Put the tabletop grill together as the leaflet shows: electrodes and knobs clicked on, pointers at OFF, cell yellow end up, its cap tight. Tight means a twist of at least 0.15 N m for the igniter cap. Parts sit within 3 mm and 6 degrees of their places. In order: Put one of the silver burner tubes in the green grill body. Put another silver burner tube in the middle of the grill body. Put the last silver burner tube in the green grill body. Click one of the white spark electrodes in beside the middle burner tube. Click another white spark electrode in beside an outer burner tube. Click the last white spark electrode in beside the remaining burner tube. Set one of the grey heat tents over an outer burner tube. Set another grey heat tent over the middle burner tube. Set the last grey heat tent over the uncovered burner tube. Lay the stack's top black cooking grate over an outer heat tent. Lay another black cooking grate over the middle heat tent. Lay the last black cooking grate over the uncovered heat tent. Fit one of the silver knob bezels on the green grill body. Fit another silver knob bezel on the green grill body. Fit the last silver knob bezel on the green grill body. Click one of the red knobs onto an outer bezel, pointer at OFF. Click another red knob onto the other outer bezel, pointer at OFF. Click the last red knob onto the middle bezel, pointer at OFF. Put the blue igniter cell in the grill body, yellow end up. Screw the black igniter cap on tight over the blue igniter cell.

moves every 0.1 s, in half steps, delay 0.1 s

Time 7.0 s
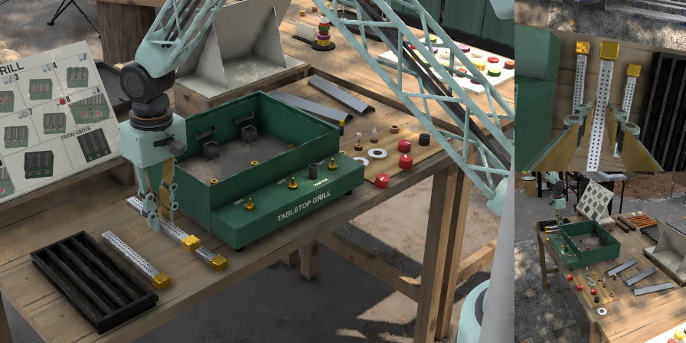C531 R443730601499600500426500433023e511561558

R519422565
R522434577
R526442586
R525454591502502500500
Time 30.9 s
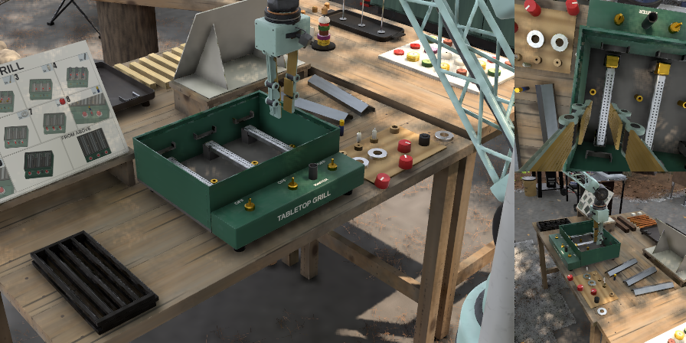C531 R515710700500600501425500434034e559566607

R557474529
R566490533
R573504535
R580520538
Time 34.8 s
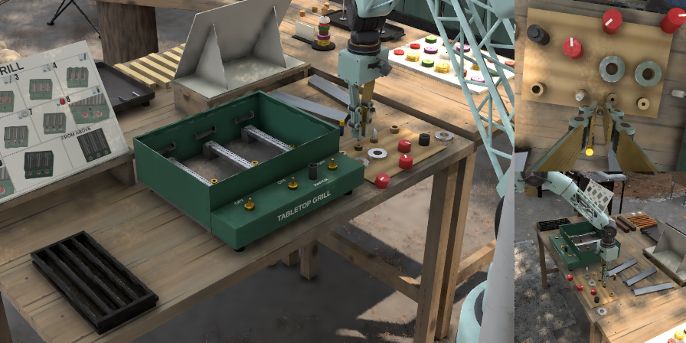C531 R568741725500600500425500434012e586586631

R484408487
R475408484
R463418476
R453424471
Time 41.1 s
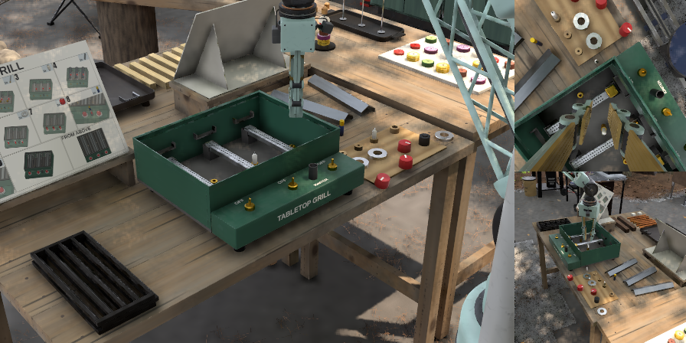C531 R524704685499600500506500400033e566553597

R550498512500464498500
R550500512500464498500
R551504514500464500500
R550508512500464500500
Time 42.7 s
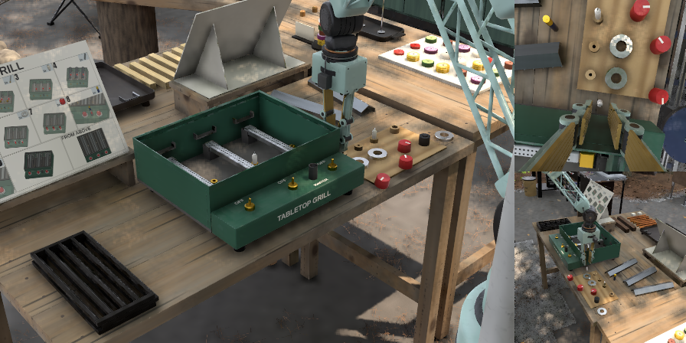C531 R548736691500600499566500424033e574567614

hold
R500500500
R500510500
R500528500
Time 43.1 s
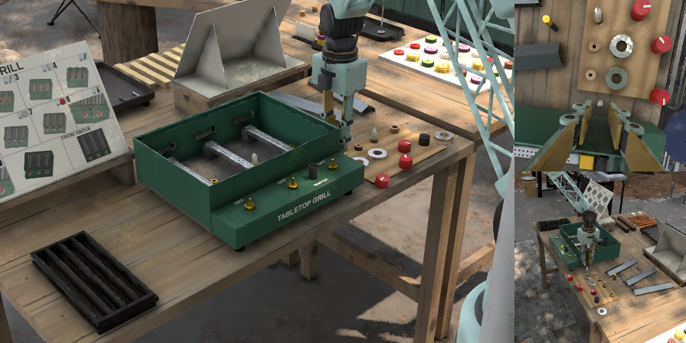C531 R548736691500600500565500424033e574567614

R500544500
R500550498
R500544498502500500500
R498532500
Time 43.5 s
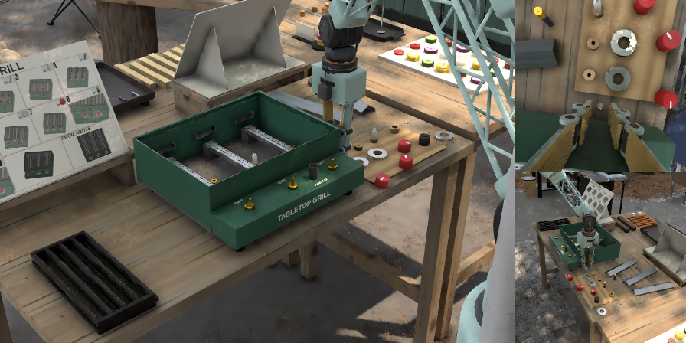C531 R548745691500600499565500424033e573572618

R500520500
hold
hold
hold
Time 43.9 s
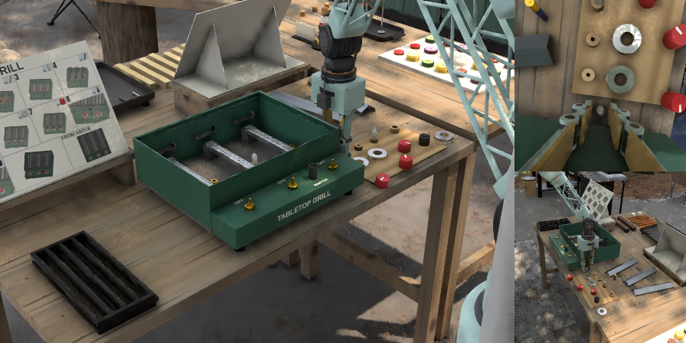C531 R548749691500600500566500424033e572574619

R500500500500500500467
hold
hold
hold
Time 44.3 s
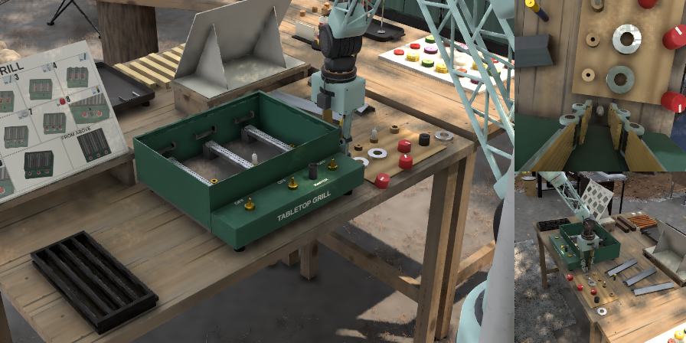C531 R548749691500600500566500424024e572574619

hold
hold
hold
hold
R500478500
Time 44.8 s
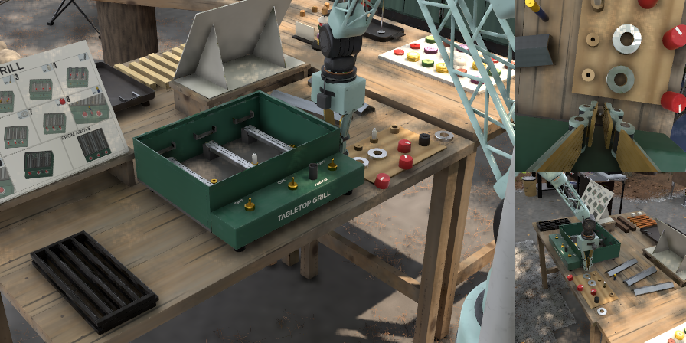C531 R548749691500600500566500424011e572574619

R500452500
R500420498
R500402500
R500390500
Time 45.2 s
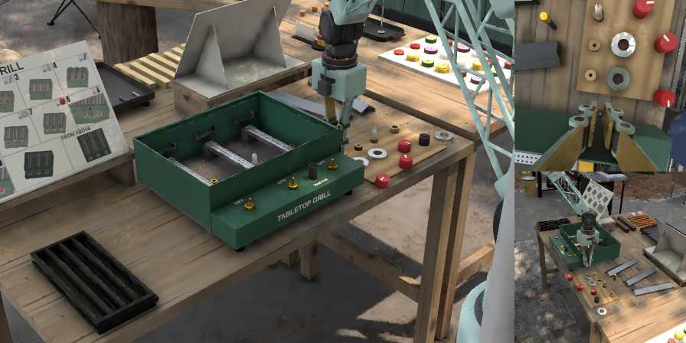C531 R548733691500600501566501424011e574564612

R498390500
R492398502
R483406506
R470428512
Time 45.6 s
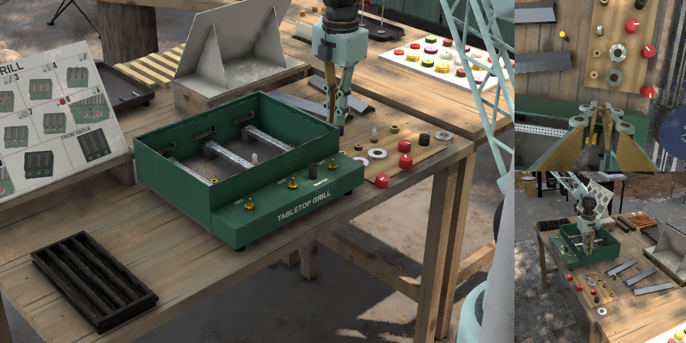C531 R546711691499600501565501424011e577554602

R456446515
R441470519
R431492522
R426520525
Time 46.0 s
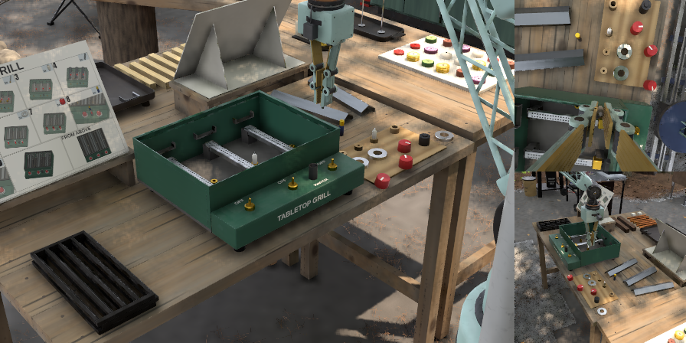C531 R535703695500600500565500424011e571556602

R430538524
R441560521
R454574514
R469586510
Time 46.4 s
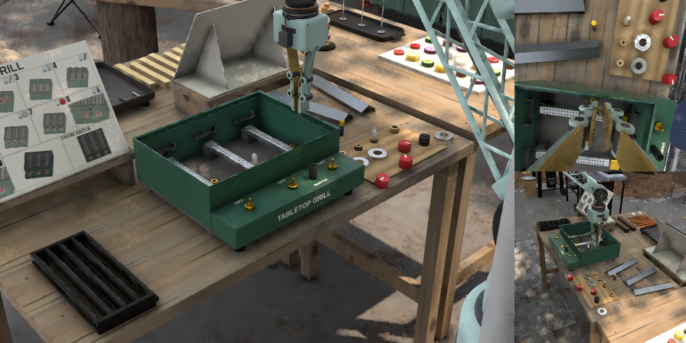C531 R522714699501600499565498424011e562567609

R481590507
R490576502
R496552501
R500526498
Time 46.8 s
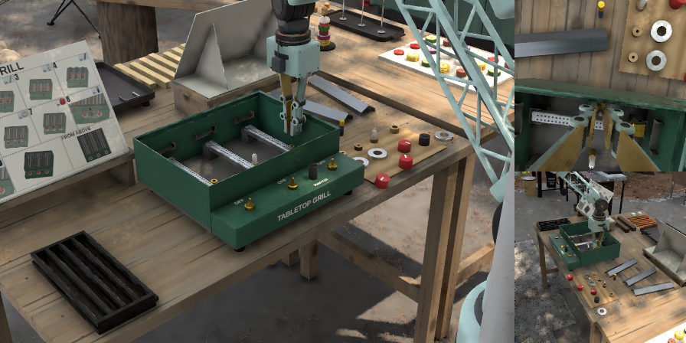C531 R520730700500600500565499424011e559575614

hold
hold
hold
R498512500
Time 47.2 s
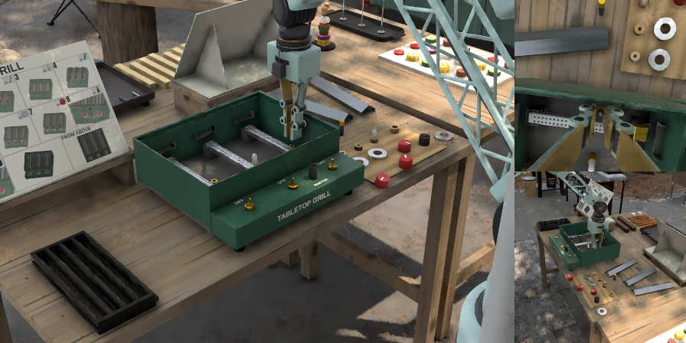C531 R520731700500600500566500424011e559575614

R498522500
R498526500
R500522500
R500518500
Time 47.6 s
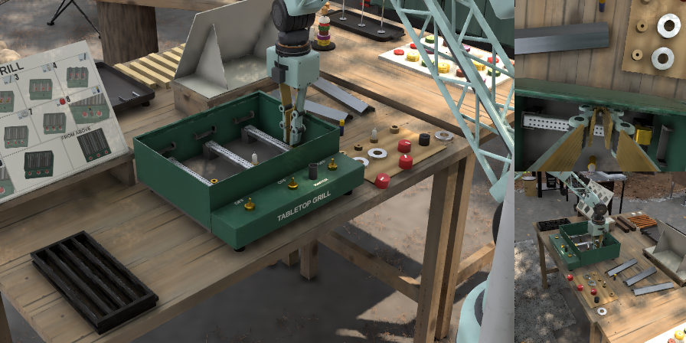C531 R520735700500600500565500424011e558578616

R500518500
R500510500
hold
hold
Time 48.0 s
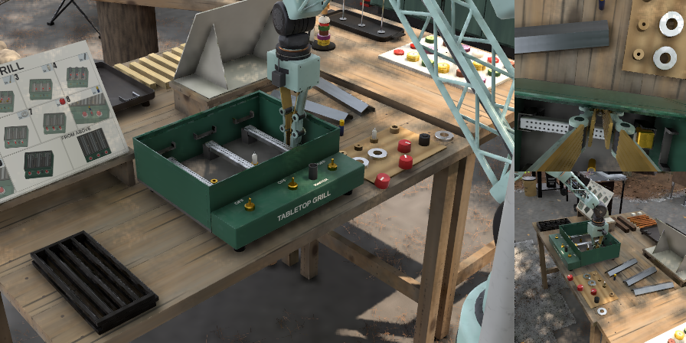C531 R520737700500600500566500424011e558578616

R500504500
R500498500
hold
hold
R500496500500500500514
R500496500500500500513
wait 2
